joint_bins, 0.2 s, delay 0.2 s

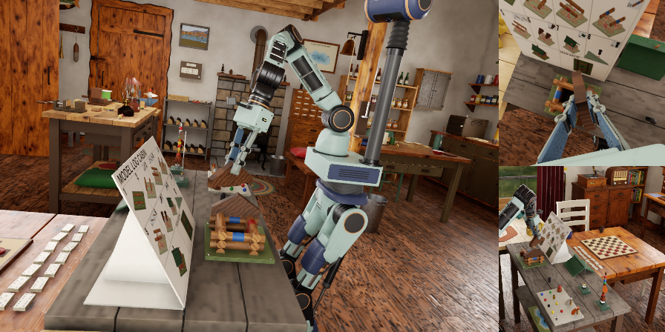R joints 1 43 62 102 -60 51 53, 462 383 217, 28 17 -95, 54 -84 1, 22. Torso joints 410. Base. Camera 562 1354 457, -15 -96 -23, -98 12 14

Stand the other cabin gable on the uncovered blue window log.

91 144 109 99 125 145 173 0 128 128 128 128
